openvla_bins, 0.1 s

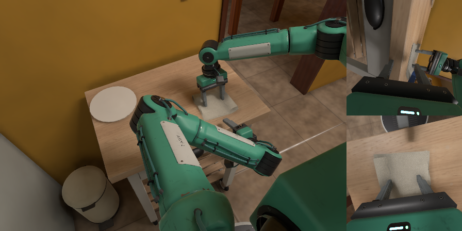R 166 -64 956, 17 77 61, -91 36 -20, 69. L 204 50 876, -36 -42 83, -19 -84 -51, 59. Camera 1620, -6 -62 -79

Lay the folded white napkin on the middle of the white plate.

128 128 128 128 128 128 160 128 129 128 128 128 128 138
